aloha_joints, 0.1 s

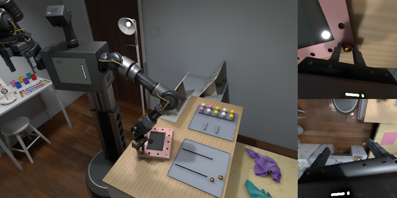R joints 163 4 -121 98 -52 69 -172, 384 -51 742, 0 0 -100, 0 100 0, 110. L joints 35 64 -104 114 -31 -42 1, 205 389 44, 0 0 -100, 89 -45 0, 33. Torso joints 915. Base. Camera 1014 683 1100, -78 -20 -59, -21 98 -6
[0.613, 1.121, -1.809, 1.982, -0.538, -0.730, 0.023, 0.30, 2.853, 0.074, -2.107, 1.712, -0.911, 1.208, -3.009, 1.00, 0.915, 0.000, 0.000, 0.000]

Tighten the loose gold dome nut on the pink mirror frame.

[0.595, 1.120, -1.781, 1.976, -0.551, -0.726, 0.488, 0.30, 2.851, 0.075, -2.107, 1.713, -0.911, 1.205, -3.008, 1.00, 0.916, 0.000, 0.000, 0.000]
